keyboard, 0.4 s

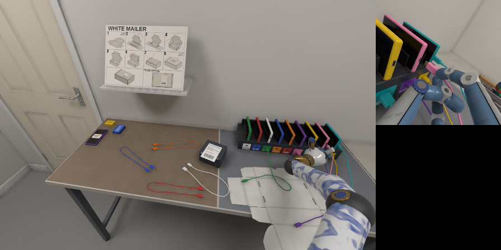R 706 604 603, 91 -1 41, 41 3 -91, 11, tips 0 28 101, 5 1 143, -8 2 143. Base. Camera 721, 0 60 80, 100 0 0

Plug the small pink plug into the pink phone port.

> d3 f2 w11 k2 e1 x11
